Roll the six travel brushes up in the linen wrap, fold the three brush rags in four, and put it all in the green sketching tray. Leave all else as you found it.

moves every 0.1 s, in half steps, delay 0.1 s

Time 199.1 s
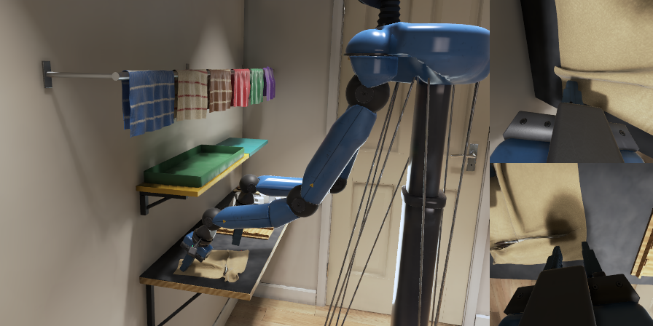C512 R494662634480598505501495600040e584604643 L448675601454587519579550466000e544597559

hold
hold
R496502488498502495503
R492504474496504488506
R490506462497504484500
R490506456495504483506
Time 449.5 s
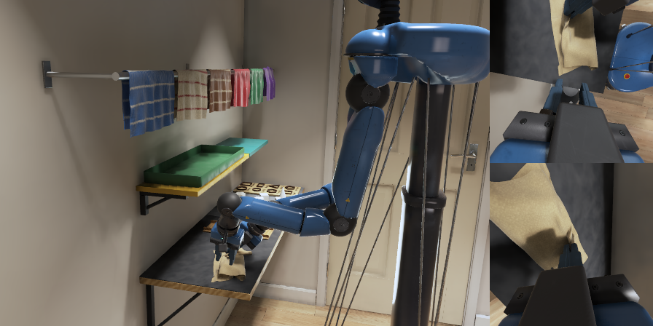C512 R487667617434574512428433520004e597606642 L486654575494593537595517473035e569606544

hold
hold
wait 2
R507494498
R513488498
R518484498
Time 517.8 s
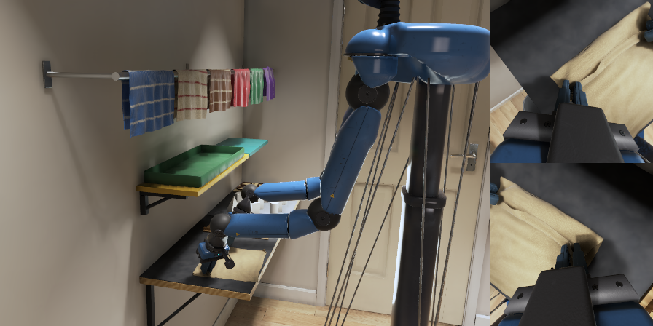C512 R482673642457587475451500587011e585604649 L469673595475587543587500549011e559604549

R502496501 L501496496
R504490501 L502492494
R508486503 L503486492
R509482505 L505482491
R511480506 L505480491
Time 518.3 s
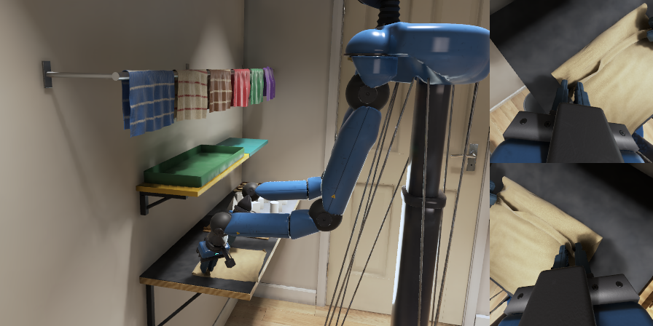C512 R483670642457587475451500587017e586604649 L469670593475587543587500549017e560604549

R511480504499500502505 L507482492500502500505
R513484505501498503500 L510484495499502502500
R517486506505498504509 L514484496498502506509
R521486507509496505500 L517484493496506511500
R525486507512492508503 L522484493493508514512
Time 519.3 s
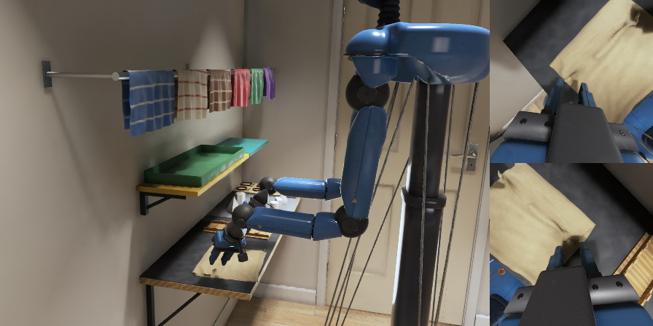C512 R495662646447584486442476578037e604607648 L479661589461583539590525536037e577607544

R535490502525486513503 L533492491487514523503
R534492499523488513500 L531494490487512523500
R535496498524488511504 L531496490486512522504
R534502493524488509500 L533502491483512519500
R536508489525488507504 L537508492483512519504
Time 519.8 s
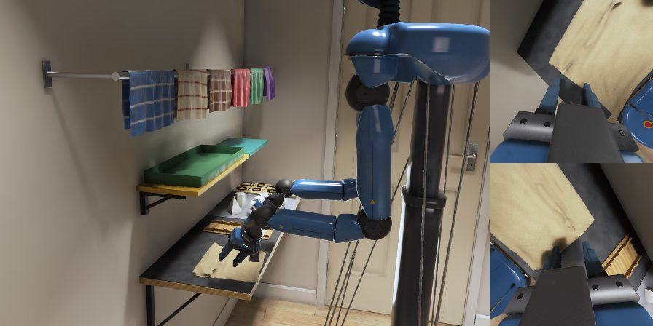C512 R505660646438579498437452561044e620606647 L488660586448579534585548520044e592606539

R537518486528488506500 L541516493480512520500
R540524483530488506504 L543524494478512520504
R541528481529488508500 L544528496477512522500
R539530480529488508504 L546530497477512522504
R537528479528488506500 L544530496480512520500
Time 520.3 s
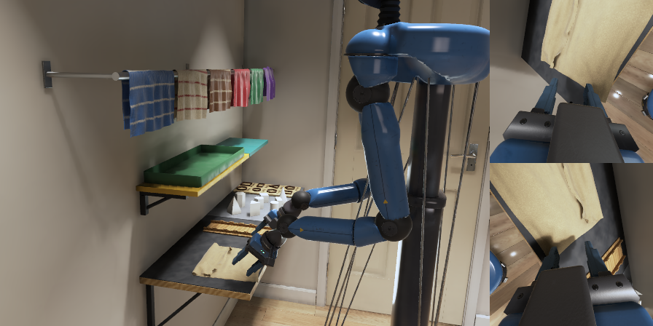C512 R516666642432573511435434538056e630604652 L500666585436573524575566498056e603604531

R532526482526490505504 L537528498481510517504
R526522486520492503500 L530522500485508514500
R519516490514494503500 L524522498488506509500
R508508494508496503500 L511508500495504507500
L503502499
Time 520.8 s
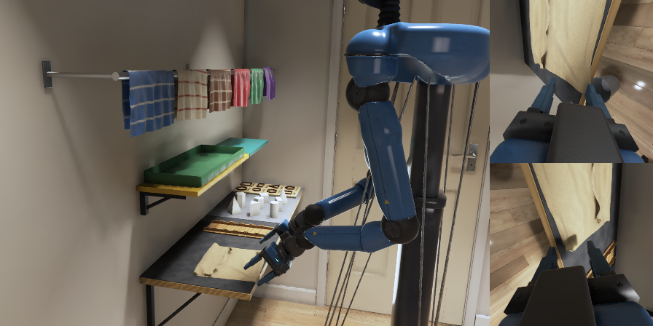C512 R523672637428567519436426519060e632603659 L508672584428567520565574482060e604602522

R500500500 L500500500500500500500
hold
hold
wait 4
R500508500502500501500 L504506499
R497516501 L509514499499500502500
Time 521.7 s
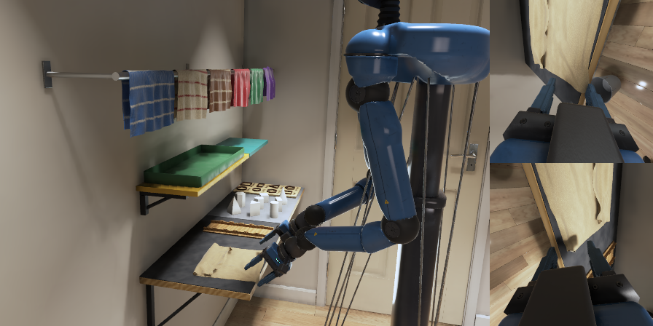C512 R523672637428567519436426518060e632603659 L509672584428567520564575482060e604602522

R496520501501500503500 L513520498501500503500
R496522501503500503500 L515522499501500503500
R497522501 L513522498
R497522501501500503500 L511522500501500503500
R499520502 L506520500
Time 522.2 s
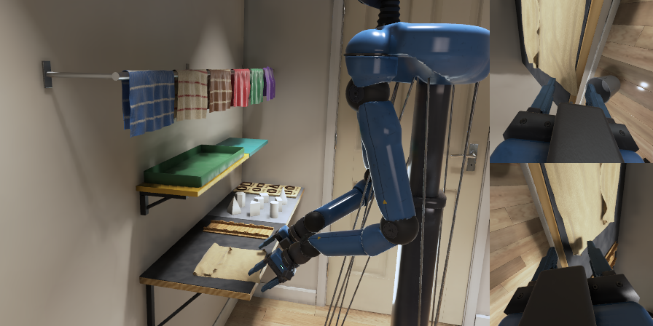C512 R522677638427565521437424517060e629604658 L512677584427565520563576482060e603601520

R500518500 L502518501
R502516501 L500514500
R503512499500500500496 L501512498498500499496
R503504499
R506500500500500500492 L503502499500500500492
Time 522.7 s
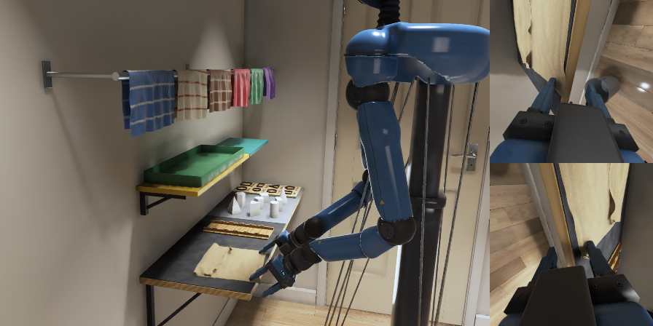C512 R522682638426564521438423517060e627605657 L512682584426564520562577483060e601602521

R510500497 L503500499
R516502497499500497495 L505502498499500497494
R516502497
R518502498501500498494 L503504497499498497495
R518500498 L505500498
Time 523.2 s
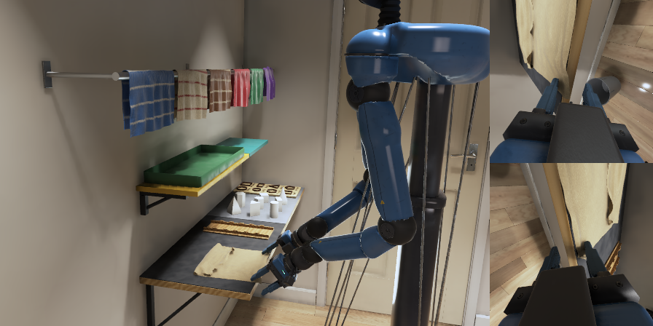C512 R525681637426563521439423517050e629604659 L513681584426564521561577482049e601602521

R516502497499500496495 L505502498499500497494
R511500498 L503500499
R509500499499500497491 L503500497499500497491
R504498499 L501498498
R503500503501500498490 L501500498499500497490
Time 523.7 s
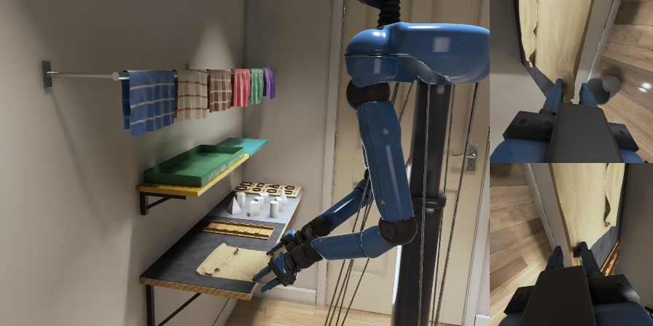C512 R528679636426563521439423517034e630603661 L513679584426564520561577483034e602602519

R499496504 L498496499
R499498504499502496491 L497498497499500497490
R495494502 L494494500
R497494503501500498491 L496496499499500497492
R495490502 L495492502
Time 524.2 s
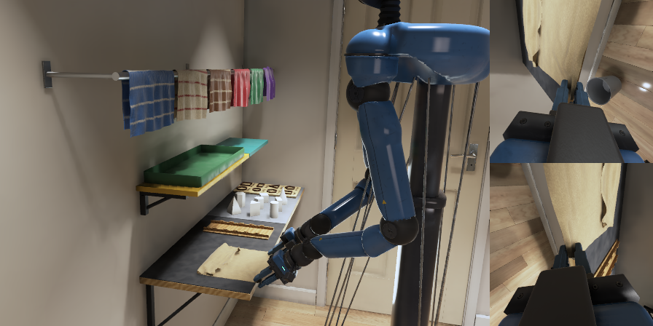C512 R527678636426564521438423517017e631603661 L513677584426564520561577482015e602601519

R495494502 L496494501
R496492501 L495492502
R497494501 L496492501
hold
R498498499
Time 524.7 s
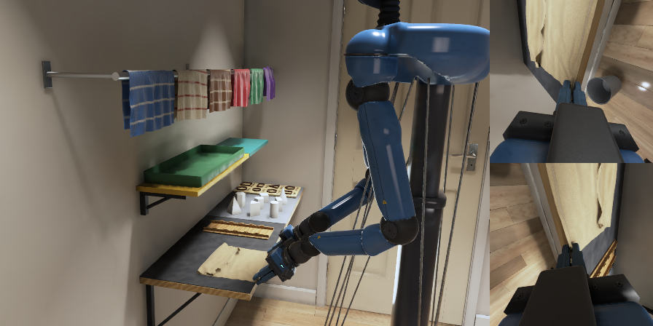C512 R526676637426564521438423517008e632603661 L511676584426565520562576482009e603601520

hold
hold
hold
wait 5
R500498500 L500498500
R500496500 L500496500
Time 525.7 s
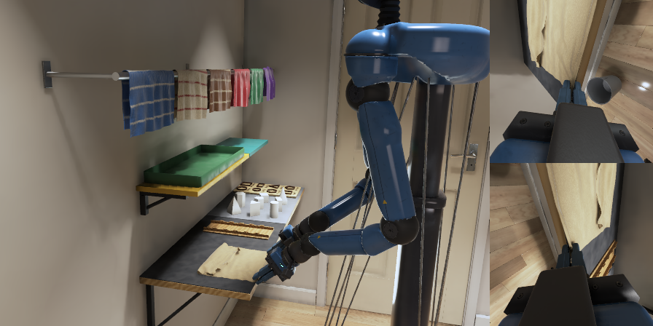C512 R526675637426564521438423517008e631603661 L511675584426565520562576482008e603601520

hold
hold
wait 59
R502500501500500500505 L500500500500500500504
hold
hold
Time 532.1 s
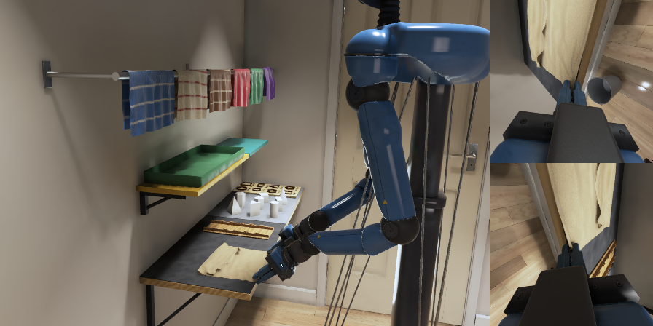C512 R526675637426564521438423517008e632603661 L511675584426565520562576482009e603601520

hold
R500498500500500500487 L500498500500500500494
L500498500500500500494
R500500500 L500500500500500500494
hold
hold
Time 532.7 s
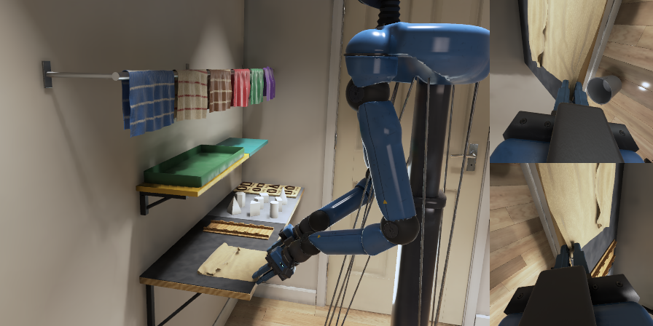C512 R526675637426564521438423517007e632603661 L511675584426565520562576482012e603601520

hold
hold
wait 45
R505498498498500495500 L508498496499498496500
R510496497496500492500 L513498494499498491500
R512496496497500490500 L515498493499500491500
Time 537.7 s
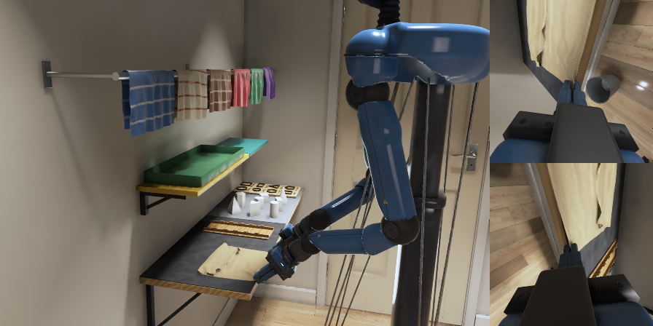C512 R527675636428566520436425518002e632603661 L512675584428566520564575482008e603601519

R515498495496500488500 L518496492498500489500
R517498493495500485500 L522498493496500486500
R519498494495500483500 L521498495496500486500
R521498495495500483500 L524498494495500483500
R521498495495500483500 L526498492495500483500
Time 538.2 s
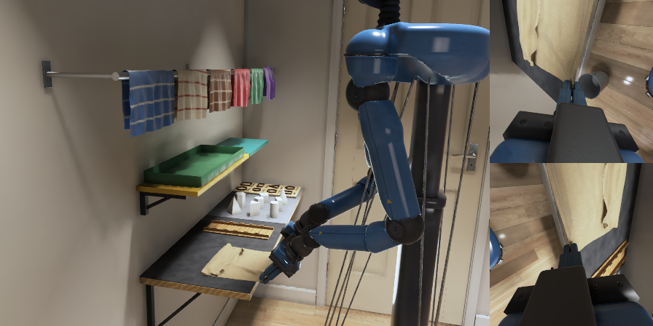C512 R531674635437576517427435520002e634602662 L518674582436575518573566480008e605600517

R521498495495500483500 L524498494495500483500
R521498495497500484500 L524498494495500483500
R519498494496500486500 L524498494496500486500
R519498494496500486500 L524500494496500486500
R521500495496500486500 L521500495496500486500
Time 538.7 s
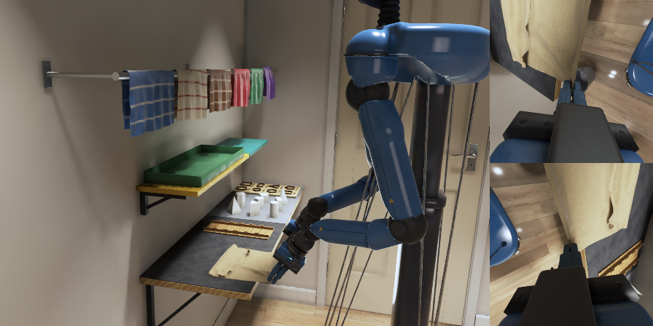C512 R537673633449585514418447523002e635602662 L525674580448585514582553478008e607599516

R519500494496500486500 L521498495496500488500
R518498496496500488500 L521498495496500488500
R517498495495500490500 L518498496498500489500
R514498496497500490500 L517498495499500491500
R510498497498500493500 L512500496498500493500
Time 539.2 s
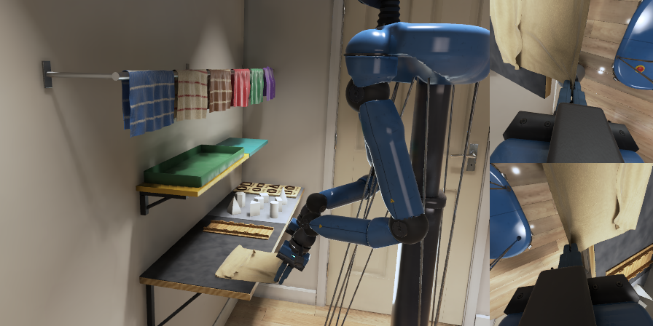C512 R542673632459590511413457524002e635602661 L530673579459590512587543477007e607599516

R505500498 L507500498
hold
hold
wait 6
R502492501499500496500 L499490497499502496500
R504482501499500491500 L499480496498502493500
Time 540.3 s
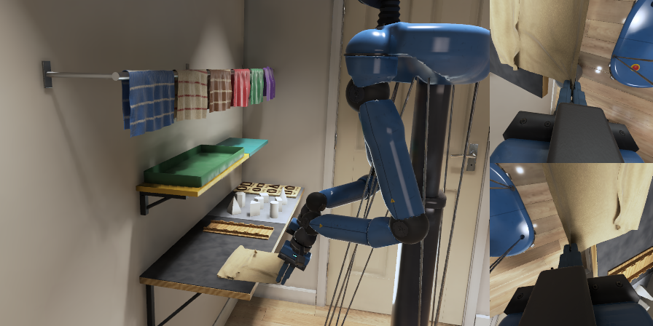C512 R543673632461591510412459525002e635602661 L531673578461591511588541476007e607599516

R504476501499500491500 L499476496496500492500
R504476501499500491500 L499474497496500492500
R502476501498500493500 L498474499496500492500
R497478501498502493500 L496476501498500493500
R496478501 L496478501498500495500
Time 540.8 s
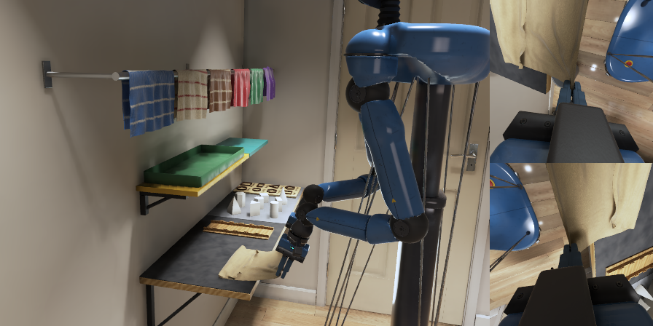C512 R544667632468594509409466525002e635602660 L531667577468594509591534475007e608600518

R495478502499500496500 L493478502499500496500
R492478504 L491476501499500497500
R490480503499500496500 L490476503499500497500
R490478503 L490478503499500497500
R489478502499500497500 L489478502499500497500
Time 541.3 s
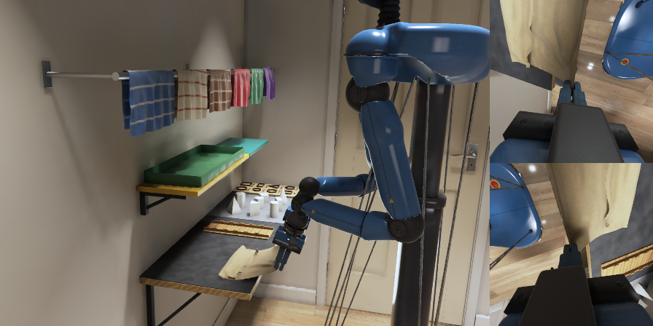C512 R542661632472596508408471526002e633603657 L529660578471595508592530474007e607601522

R489480502499500497500 L489478502499500497500
R488478504 L488476504499500497500
R488478504501500498500 L488476504499500497500
R488478504499500496500 L486478504499500497500
R486478504 L483476505499500497500
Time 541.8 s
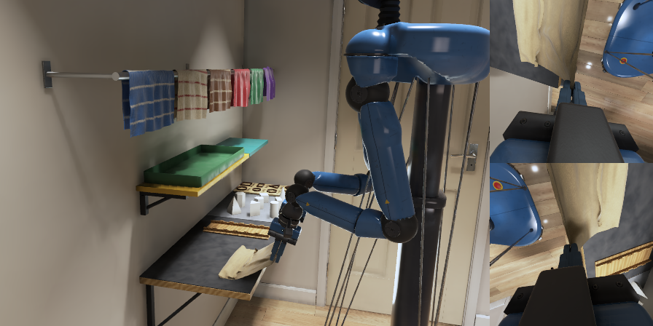C512 R539655633474596508407473526002e630604655 L526654579474596507593527474007e604602525

R483478505 L483476505
R482478504501500498500 L482476504499500497500
R483478505 L482476504
R481478506499500497500 L481478506501500498500
R481480506 L481480506
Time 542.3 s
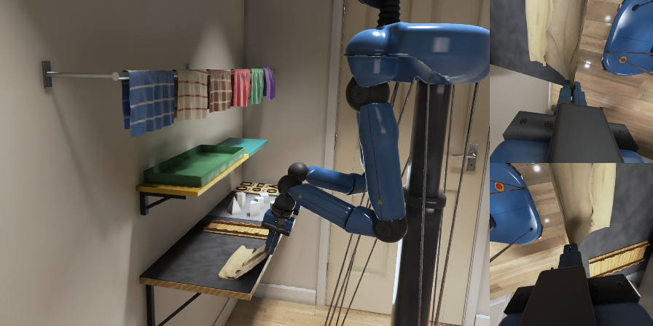C512 R534649634476597507407475526002e624606652 L521647580476597506593525473007e599604530

R481482506 L478480507
R481482506 L479480505
R481484506 L479482505
R479486505 L479484505498500499500
R481486506 L478484507
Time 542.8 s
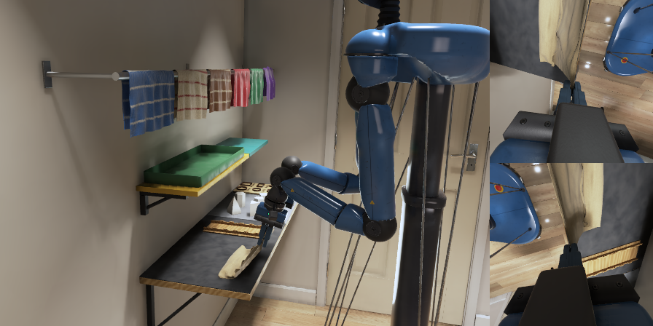C512 R529644636477597507407476526002e618606650 L515642582476597507593525474007e593606535

R479486505 L476484506
R479486505 L477486505
R478486507 L477488505
R478490507 L476488506
R478490507 L476488506
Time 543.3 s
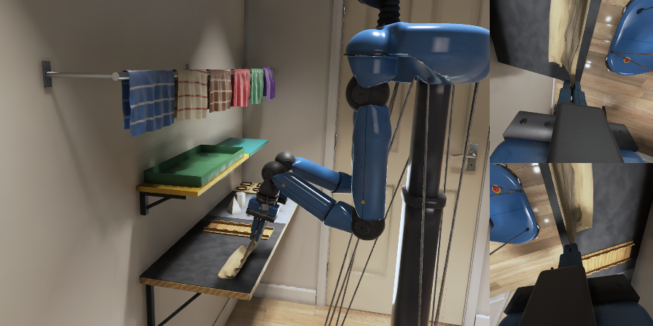C512 R523640638477597507407476526002e612607648 L509638584477597506593524473007e587607540

R478492507 L476490506
R476492506 L476492506
R476494506 L476496508
R476496506 L474496508501500503500
R474496508501500503500 L472496507
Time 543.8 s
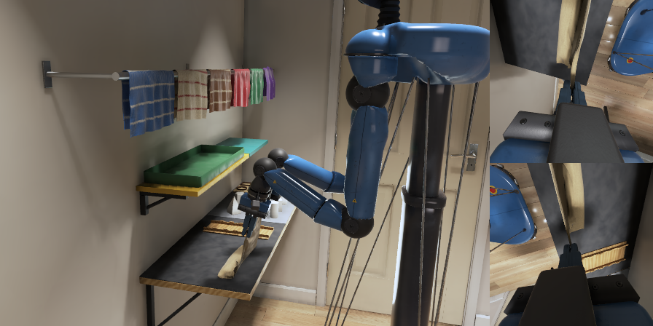C512 R517638640477597507407476526002e605607647 L502636586477597506593524473007e580607544

R472496507502500505500 L469494508501500504500
R474496508502500505500 L471496509502500505500
R476496508501500504500 L474496508502500505500
R479498505501500504500 L479496505
R486498504 L483498505501500503500
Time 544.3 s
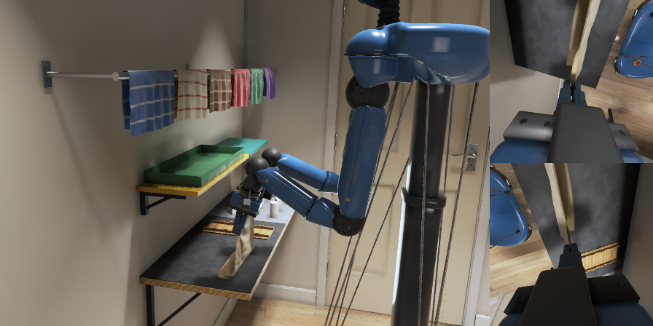C512 R509637642473596508407472526002e600607646 L494635588473596508592528474007e575607547

R493498502
hold
hold
hold
hold
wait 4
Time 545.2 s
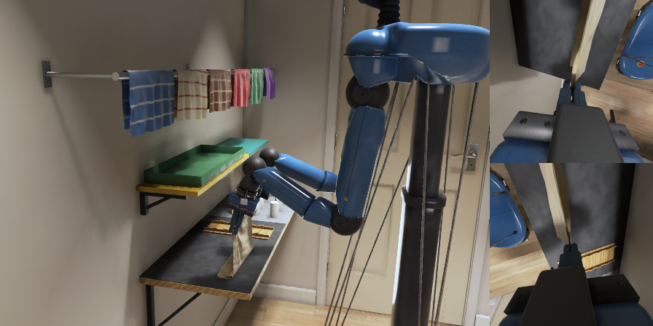C512 R507637642472596508408471526002e599606646 L492635589472596508592529474007e574607547

hold
R492502504499500502500 L491500501499498502500
R483504507501500504500 L482504504
R476504506 L475506506501500504500
R472506507501500504500 L472506507502500505500
R471506509502500505500 L469506508502500505500
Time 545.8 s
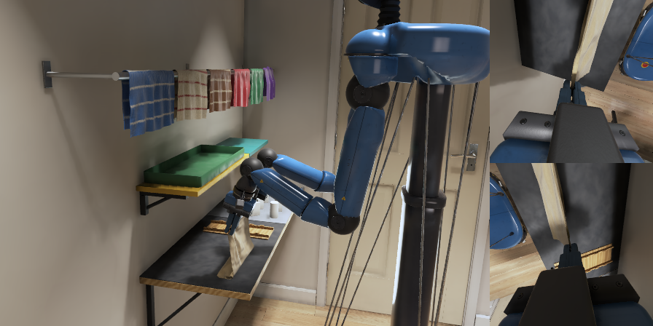C512 R503638643470595508408469526002e597606646 L488636590470595508591531474007e572606548

R471506509502500505500 L469506508501500504500
R472508507500500506500 L470508506500500506500
R474508508500500506500 L472508507502500507500
R476510508502500505500 L474510508502500505500
R476510506502500505500 L474512508501500504500
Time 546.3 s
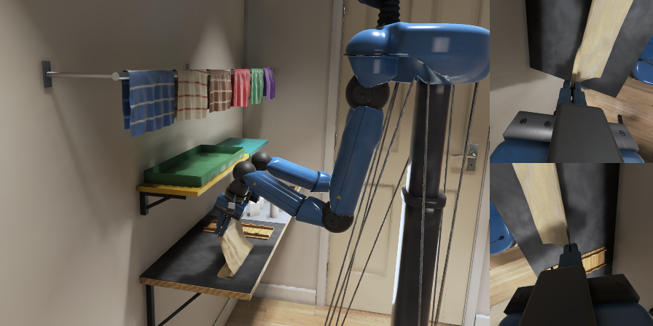C512 R495641646465593509410464525002e593606646 L479638592465593510590536475007e568606550

R477512505502500505500 L475514506500498506500
R478514507502500505500 L476514506502500507500
R480516508500500506500 L478516507502500505500
R481516506500500506500 L479518505502500505500
R481518506502500507500 L479520505502500507500
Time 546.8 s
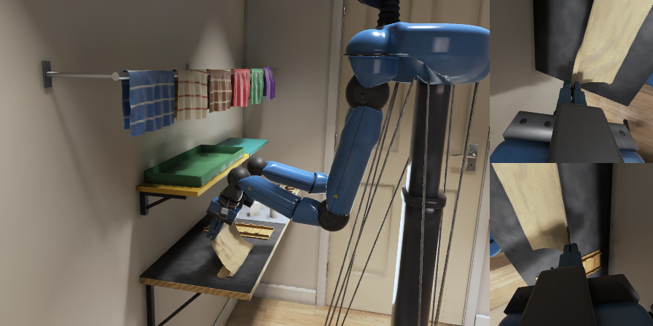C512 R489645647460591511412459525002e591605646 L472643594461591510588541476007e565605551

R481518506502500505500 L479520505502500507500
R481518506502500505500 L479520505502500505500
R482520504502500507500 L479520505502500505500
R482522504502500507500 L481522506502500507500
R483522505502500507500 L482524504502500507500
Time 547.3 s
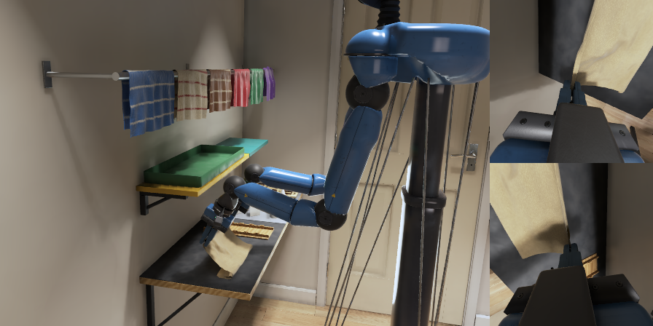C512 R483651649455589512415454524002e589605646 L466649595456589512586546477008e564605552

R483522505502500507500 L483524505502500507500
R485524505502500505500 L484524503
R488522504501500504500 L486526504501500504500
R490522503501500504500 L489526502501500504500
R493522502 L492524504501500504500
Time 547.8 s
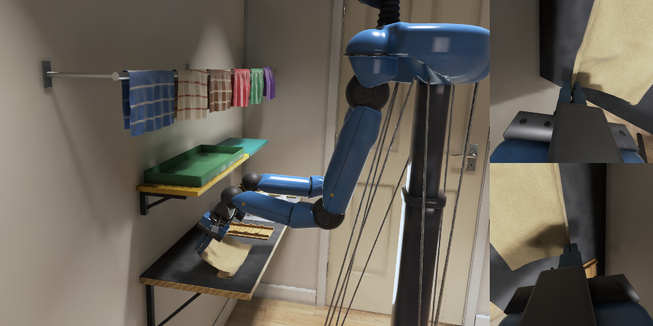C512 R479657650451586513417449523002e588605646 L462656597451586513583551477008e562604553

R493522502501500503500 L493522502501500504500
R495520502501500504500 L493522502501500503500
R496520501501500504500 L494522500501500503500
R496522501501500503500 L496522501501500503500
R496522501501500503500 L497524501501500503500
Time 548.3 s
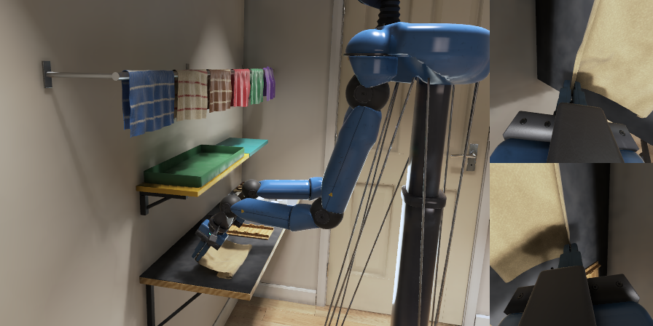C512 R477663650448584514419446523002e587604646 L460663597448585514581553477008e561604553

R497522501 L497524501
R499522502 L500524500
R502524501 L503526499
R507526498 L505530498
R510524497 L508528496
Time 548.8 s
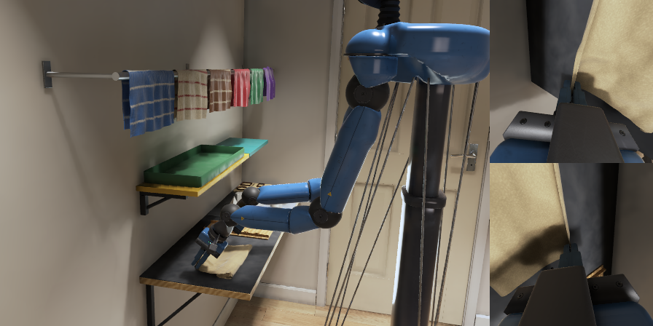C512 R477670650448584514419446523002e586604646 L460670597448584514581554478008e560604554

R510520497 L510522497
R505512498 L507512498
hold
hold
hold
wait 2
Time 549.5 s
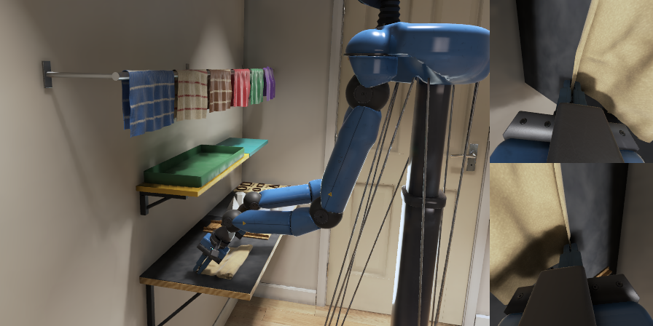C512 R479674650448584514419446523002e587604646 L461674597448584514581554478008e561604554

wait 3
R499498502500500500510
R499498502500500500512 L500498500500500500506
R500496500
R500496500500500500518 L500496500499500502512
R500496500 L500494500
R502494501500500500510 L500494500500500500511
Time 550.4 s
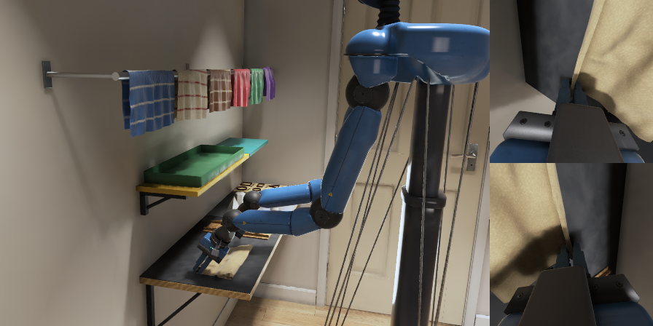C512 R478673650448584514419446523018e587604646 L461673597447584514581555477016e561604553

R503490499 L503492499
R503488499 L503486499
R505484498 L504482499
R510480497502500501503 L507480498500500500503
R511478498 L509478499
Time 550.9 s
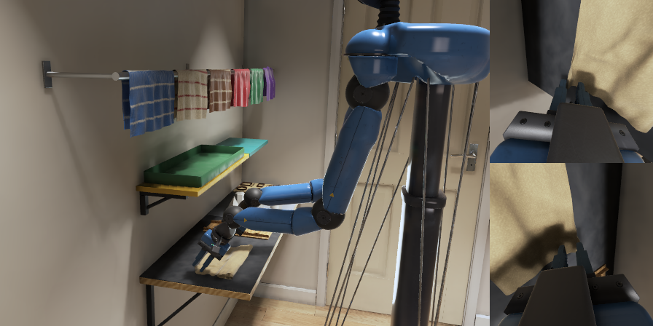C512 R479670650448584514419446523024e588605646 L462670596447584514581555478024e562604553

R511478498500500500512 L512478496501500498512
R518478498498500495500 L520478492498500493500
R528478499496500488512 L527478489496500488512
R536480500495502479500 L540480484494500481500
R542480500493500472512 L548480479492500474512
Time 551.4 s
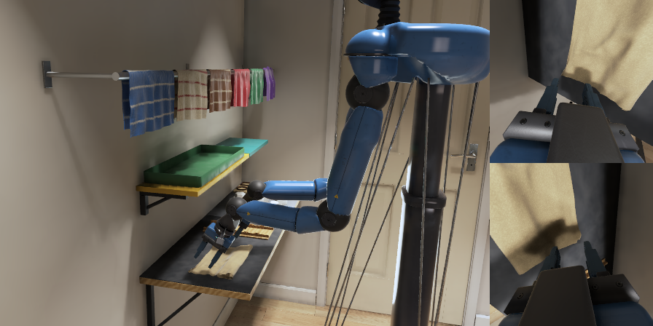C512 R485664649453587513416451523048e592606646 L468664594453588513584548476048e566605551

R543484498492500469500 L547484481492500469500
R539490497492500469508 L544490484492500469508
R534498495491500471500 L536496487493500472500
R530504494493500472508 L531504492493500472508
R528506493493500472500 L526506492491500471500
